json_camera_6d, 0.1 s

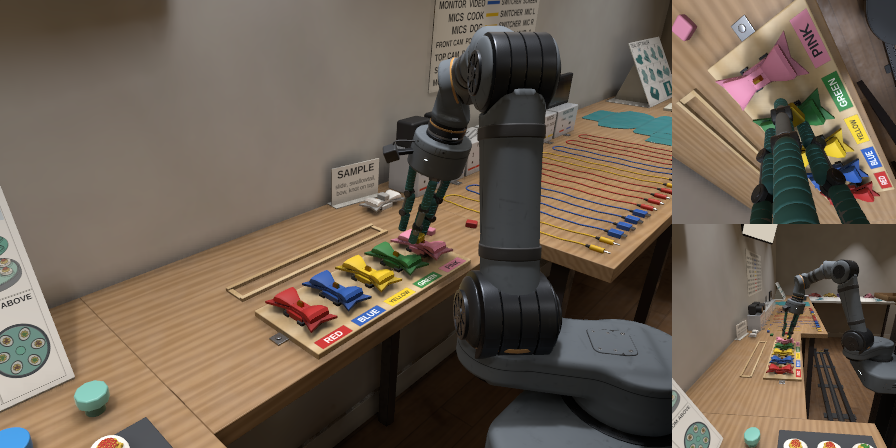R 150 11 1011, -18 81 55, 78 46 -42, 31. Base. Camera 1383, 0 -91 -43
{"arm": {"position": [0.150, 0.011, 1.011], "rotation": [0.595, -0.356, 0.720, 0.783, 0.459, -0.420], "gripper": 0.031}, "base": [0.000, 0.000, 0.000]}

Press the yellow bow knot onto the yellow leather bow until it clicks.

{"arm": {"position": [0.109, 0.026, 0.981], "rotation": [0.660, -0.320, 0.680, 0.730, 0.485, -0.480], "gripper": 0.026}, "base": [0.000, 0.000, 0.000]}
